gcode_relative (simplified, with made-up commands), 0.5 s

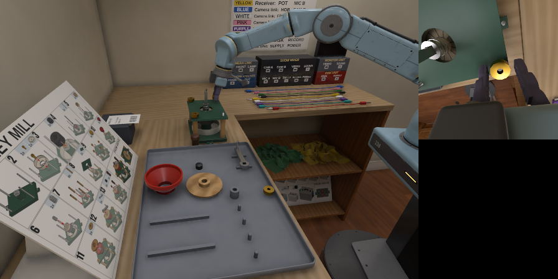R 763 -187 120, 22 4 -97, 17 -99 0, 36. Camera 710 713 451, 8 -86 -50, -100 -9 0

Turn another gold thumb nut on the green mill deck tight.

G91 G1 X-9.7 Y-8.1 Z-0.2 A0.1 B-0.3 C48.3 S36.4
